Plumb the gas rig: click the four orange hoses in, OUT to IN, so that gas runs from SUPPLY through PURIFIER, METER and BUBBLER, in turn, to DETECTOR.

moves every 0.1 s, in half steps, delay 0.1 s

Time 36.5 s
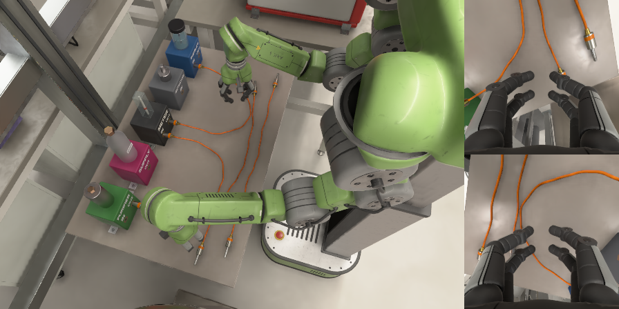C565 R492724412496600496401495485024t518480647i518520647m482520647r482481646e567684401 L458724296500600500571501430024t519520647i518480647m482480647r482520646e533677304

R552514543503538495500 L534512480500462500500
R539510532503538495500 L527510484499466498500
R528508523503536495500 L519508488499472498500
R516506512503528497500 L513506494500482500500
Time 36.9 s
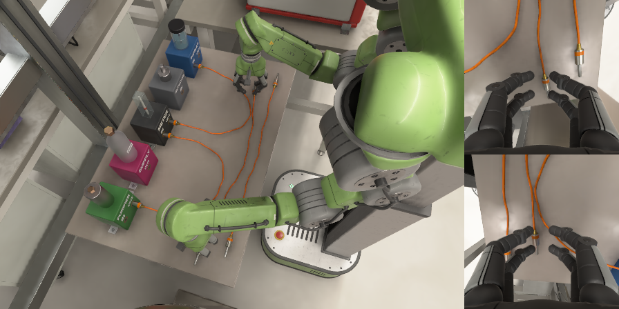C565 R503727422498600499401499515024t518480647i518520647m482520647r482481646e574685400 L465727291500600500588500453024t519520647i518480647m482480647r482520646e540679305

R507504504502518499500 L506504498498492501500
hold
L502500499500500500500
hold
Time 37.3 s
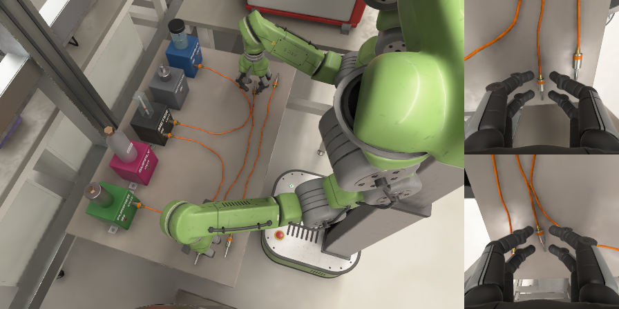C565 R505728423499600500404500529024t518480647i518520647m482520647r482481646e575686399 L467728290500600500592500461024t519520647i518480647m482480647r482520646e541680305

hold
hold
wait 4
R504504505502490499500 L500502500500494500500
R505508509502478499500 L500506500498490501500
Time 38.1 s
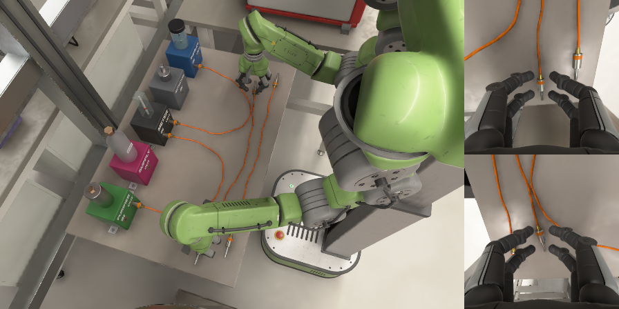C565 R505728423500600500404500529024t518480647i518520647m482520647r482481646e575686399 L467728290500600500592500461024t519520647i518480647m482480647r482520646e541680305

R505510511502474499500 L500510500498488501500
R506510513502474499500 L498512501498488501500
R507518508502480499500 L498518501501492502500
R504526505500488500500 L500524500501496502500
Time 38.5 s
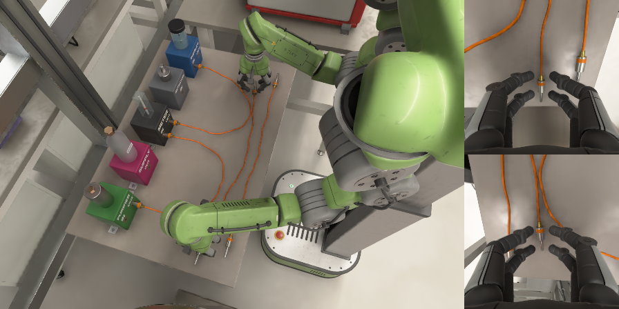C565 R505730426500600501401500511024t518480647i518520647m482520647r482481646e576686399 L466730290500600499595499469024t519520647i518480647m482480647r482520646e541681305

R502524499500494500500 L502522499
R502516493 L502516499500498500500
R502508485 L502508499
R502502477
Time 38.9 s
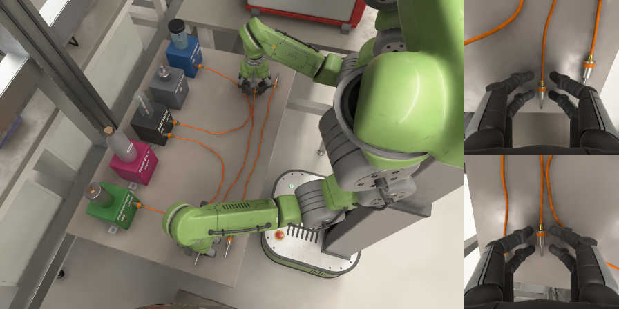C565 R506735426500600502400500505024t518480647i518520647m482520647r482481646e577687399 L466735290500600499596500471024t519520647i518480647m482480647r482520646e541683305

R502502477 L502502499
R501504483t500503500i500497500m500497500r500503500 L502504499t500496500i500503500m500503500r500497500
R502504491t500505500i500495500m500495500r500505500 L502504499t500494500i500505500m500505500r500495500
R501506498t500505500 L502504501t500494500i500505500m500505500
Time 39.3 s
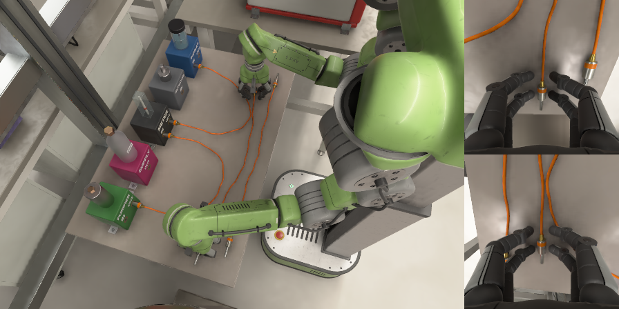C565 R506736422500600502400500505022t518481647i518519646m482519647r482481647e578687399 L466736290500600499596500471022t519519647i518480647m482481647r482519647e541683305

Rt500505500i500495500m500495500r500505500 L502506501t500494500i500505500m500505500r500495500
Rt500506500i500495500m500495500r500505500 Li500505500m500505500r500495500
Rt500503499i500497499m500496499r500503499 Lt500496498i500505498m500505498r500495498
R498506501t500507497i500491496m500489496r500510496 L498506501t500491496i500511495m500512495r500489495
